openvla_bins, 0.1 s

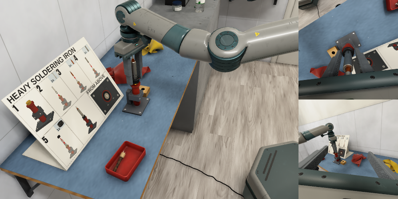R 327 -445 1130, -94 30 -19, -29 -34 89, 128. L -58 -83 1013, 4 77 64, -63 52 -58, 44. Camera 721, -4 -77 -64

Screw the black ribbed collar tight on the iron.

128 128 128 128 128 128 255 127 128 128 126 95 101 88
